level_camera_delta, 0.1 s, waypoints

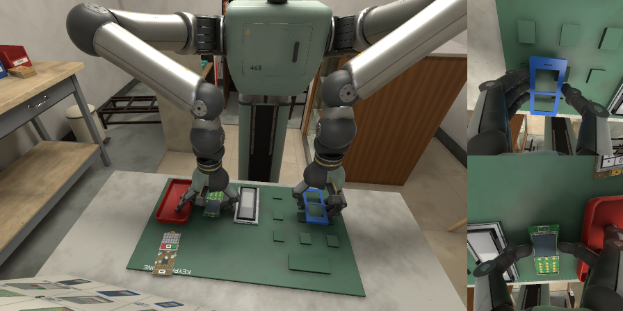R -58 527 444, 0 100 1, -99 0 12, 39, tips 0 -29 129, 23 92 137, 0 27 131, -23 91 138. L 215 499 423, 3 100 -1, -99 3 12, 50, tips 0 35 145, 23 -32 147, 0 -32 147, -23 -32 147. Base. Camera 543, 0 62 79, 100 0 0

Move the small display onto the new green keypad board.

R500500500500500498501t500500500i500499500m500500500r500501499 L500500500499499500484t500493499i500504500m500504500r500504500 B500500500
